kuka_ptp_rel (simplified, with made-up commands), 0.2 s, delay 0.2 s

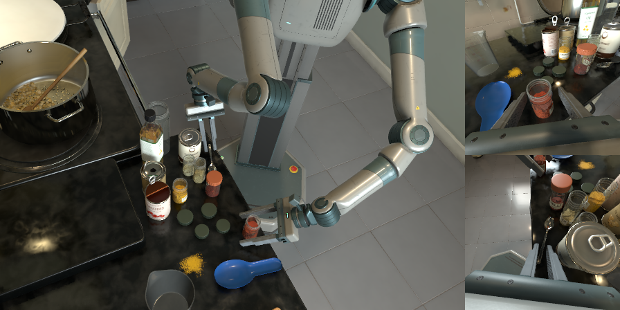R joints 76 -19 147 137 155 96 20, 364 -253 29, 43 26 -86, 36 -93 -9, 21. L joints 55 17 -87 63 123 -32 104, 661 -101 31, 9 -83 -55, -99 -11 0, 83. Torso joints 932. Camera 1240 -211 1178, -60 3 -80, -11 99 12

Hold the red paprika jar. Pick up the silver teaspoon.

R: PTP_REL {A1 -0.38, A2 0.04, A3 0.15, A4 -0.62, A5 0.31, A6 -0.30, A7 0.06}
L: PTP_REL {A1 0.05, A2 0.15, A3 -0.08, A4 0.35, A5 -0.26, A6 0.38, A7 -0.01}
L: GRIP(5.9)
